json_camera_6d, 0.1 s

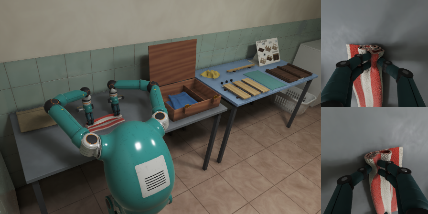R -348 49 1898, 3 90 43, 55 35 -76, 12, tips 0 -14 146, 12 14 148, -12 15 147. L -514 111 1783, 1 91 42, -55 -34 76, 14, tips 0 16 146, 12 -15 147, -12 -15 147. Base. Camera 1153, 8 -83 -55
{"right": {"position": [-0.348, 0.049, 1.898], "rotation": [0.836, -0.257, 0.485, 0.548, 0.350, -0.760], "gripper": 0.012, "thumb": [0.000, -0.014, 0.146], "index": [0.012, 0.014, 0.148], "middle": [-0.012, 0.015, 0.147]}, "left": {"position": [-0.514, 0.111, 1.783], "rotation": [-0.835, 0.241, -0.495, -0.550, -0.341, 0.762], "gripper": 0.014, "thumb": [0.000, 0.016, 0.146], "index": [0.012, -0.015, 0.147], "middle": [-0.012, -0.015, 0.147]}, "base": [0.000, 0.000, 0.000]}

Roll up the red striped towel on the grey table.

{"right": {"position": [-0.347, 0.049, 1.899], "rotation": [0.838, -0.263, 0.478, 0.543, 0.488, -0.684], "gripper": 0.000, "thumb": [0.000, -0.012, 0.145], "index": [0.012, 0.011, 0.147], "middle": [-0.012, 0.013, 0.146]}, "left": {"position": [-0.513, 0.112, 1.782], "rotation": [-0.835, 0.244, -0.494, -0.547, -0.472, 0.691], "gripper": 0.000, "thumb": [0.000, 0.009, 0.145], "index": [0.012, -0.011, 0.146], "middle": [-0.012, -0.010, 0.147]}, "base": [0.000, 0.000, 0.000]}
